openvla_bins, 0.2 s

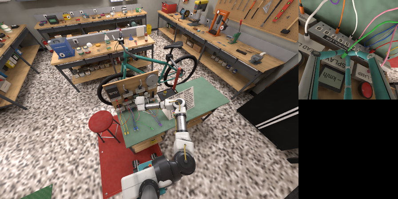R -146 41 1228, -21 12 97, -92 33 -24, 5, tips 0 -19 198, 4 1 200, -4 1 200. Base. Camera 1165, -1 -59 -81

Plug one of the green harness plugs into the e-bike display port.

128 128 129 125 128 126 24 128 129 128 127 127 127 129 127 127 128 128 128
